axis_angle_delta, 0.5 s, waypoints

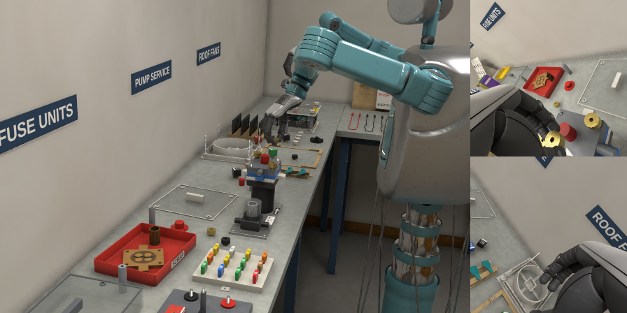R 473 -339 345, 0 0 -100, 97 26 0, 36, tips 14 21 124, 24 72 125, 6 73 125. L 462 132 230, 0 -1 -100, -53 -85 1, 17, tips 15 -31 124, 23 -63 125, 6 -62 125. Base. Camera 190 1695 699, 23 -92 -32, -97 -26 4

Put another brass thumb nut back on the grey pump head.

right position: 0.0 0.0 0.0; gripper: 3.6; thumb: 0.0 0.0 0.0; index: 0.0 0.0 0.0; middle: 0.0 0.0 0.0
left position: -0.9 -1.3 -3.7; rotation: 0.00 0.00 1.00 6.5; gripper: 0.2; thumb: 0.0 -0.7 -0.2; index: 0.0 0.4 -0.1; middle: 0.0 0.4 -0.1
base: 0.0 0.0 0.0
